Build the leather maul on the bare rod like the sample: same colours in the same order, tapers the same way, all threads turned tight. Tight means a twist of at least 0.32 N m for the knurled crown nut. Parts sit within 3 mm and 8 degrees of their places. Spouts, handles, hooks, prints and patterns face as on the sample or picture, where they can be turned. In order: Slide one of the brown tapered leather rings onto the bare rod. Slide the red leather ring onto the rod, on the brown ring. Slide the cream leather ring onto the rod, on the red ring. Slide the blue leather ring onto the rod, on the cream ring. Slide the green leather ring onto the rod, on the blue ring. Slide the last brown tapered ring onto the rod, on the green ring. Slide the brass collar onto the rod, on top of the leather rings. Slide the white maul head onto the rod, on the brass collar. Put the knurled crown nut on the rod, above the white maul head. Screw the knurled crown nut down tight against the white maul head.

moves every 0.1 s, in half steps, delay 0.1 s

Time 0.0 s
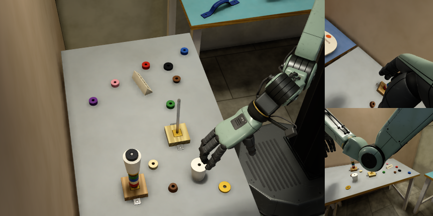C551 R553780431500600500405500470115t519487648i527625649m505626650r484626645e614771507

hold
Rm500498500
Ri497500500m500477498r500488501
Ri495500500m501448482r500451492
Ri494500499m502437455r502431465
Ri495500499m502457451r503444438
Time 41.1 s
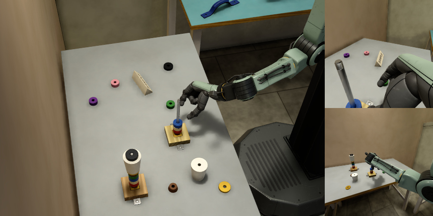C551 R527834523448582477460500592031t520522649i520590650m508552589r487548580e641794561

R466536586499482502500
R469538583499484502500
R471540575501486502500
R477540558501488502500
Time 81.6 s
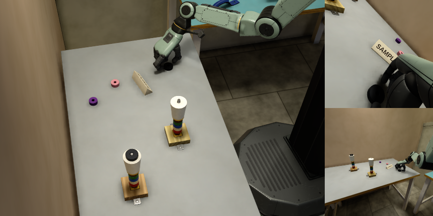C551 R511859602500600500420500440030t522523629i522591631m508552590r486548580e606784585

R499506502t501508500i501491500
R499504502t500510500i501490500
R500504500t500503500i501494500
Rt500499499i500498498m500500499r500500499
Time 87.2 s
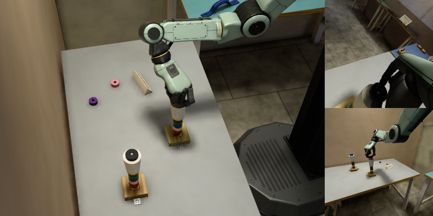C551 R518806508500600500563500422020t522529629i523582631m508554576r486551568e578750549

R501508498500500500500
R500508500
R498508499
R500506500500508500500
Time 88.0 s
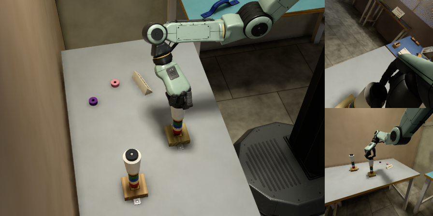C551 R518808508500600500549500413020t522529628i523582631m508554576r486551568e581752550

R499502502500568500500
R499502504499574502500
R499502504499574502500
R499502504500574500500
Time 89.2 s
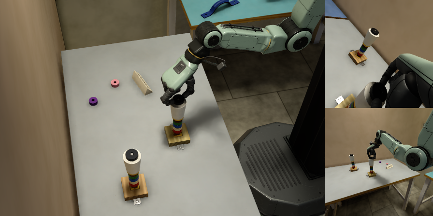C551 R518809510500600500412500452020t522529628i523582631m508554576r486551568e620773556

R502502501502564501500
R502502501502564501500
R502500501500566500500
R502502501500568500500
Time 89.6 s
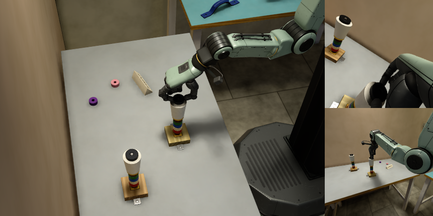C551 R519809510500600500400500499020t522529629i523582631m508554576r486551568e623773554

R502502499500570500500
R502500499500572500500
R502502499502572499500
R502502499502574499500
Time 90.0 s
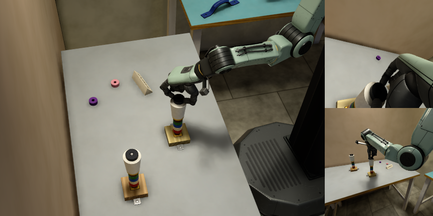C551 R519809510499600499414500550020t522529628i523582631m508554576r486551568e619771547

R502500499501574498500
R503502497501570498500t500504499i501493497
R502502499501558498500t500501499i500498499
R502500501501542498500t500499500i500501500
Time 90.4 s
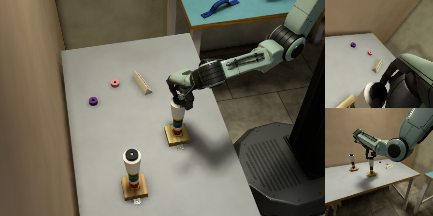C551 R520809510499600500451499587020t522529629i523583631m508554576r486551568e608765537

R502500501501522498500
Rt500499500
Rt500499500i500501500
R500500500500500500500t500496500i500503500
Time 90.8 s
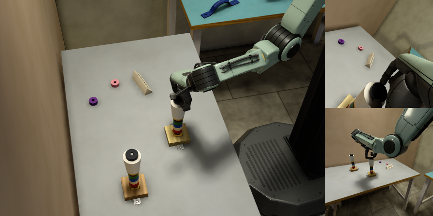C551 R520809510500600501464499593022t522528628i523584631m508554576r486551568e604762533

Rt499494501i499506500m500499504r500499503
Rt499494501m500499508r500497507
R500500500500494500500t500498500i500502500m500498509r500497508
R499498498500482500500t500501499m500500507r500499507
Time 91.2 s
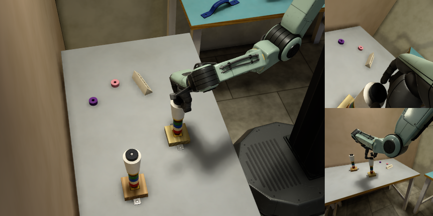C551 R520809510500600501464499593031t521521629i522590631m508552582r486549573e604762533

R497498497500466500500m500500505r500500505
R498498499498450499500
R499500502498438499500
R499500502499432502500m500500501r500500501
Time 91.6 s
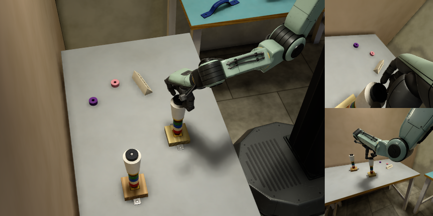C551 R519809509500600500438500578029t522523628i522590631m508552589r486548579e609765537

R499500502499430502500
R499500502500432500500
R498500501500432500500
R498500499499432502500
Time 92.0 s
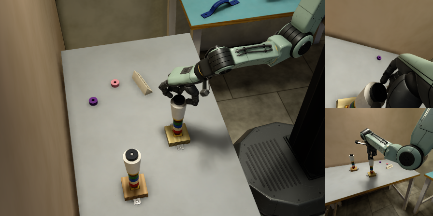C551 R519808510500600501409500543029t521523628i522590631m508552589r486548580e618771546

R498500499498432501500
R498500501498434499500
R498500501498436499500
R498502499498436499500
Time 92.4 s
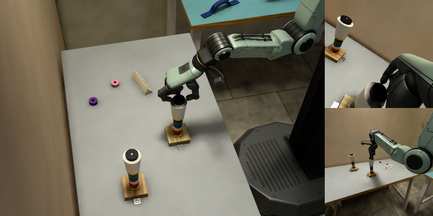C551 R519808510500600501401500486029t521523628i522590631m508552589r486548580e623773553

R498500499498438499500
R498500499500438500500
R498500499500436500500
R498500499498434499500
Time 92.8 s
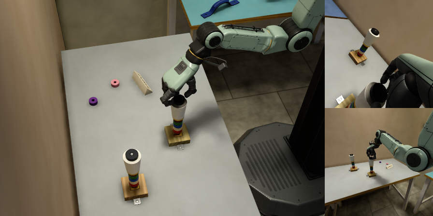C551 R519809509500600501419500442029t521523628i522590631m508552589r486548580e620773556

R498500499498432499500
R498500499501432498500
R498500499501432498500
R501500498501432498500
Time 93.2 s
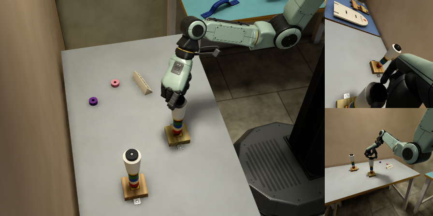C551 R518808509499600501458500409029t521523628i522590631m508552589r486548580e611770557

R501500498501432498500
R499500498501432498500
R500500500501432498500t501501500i500499499
R501500498501442498500t501504500i500496499
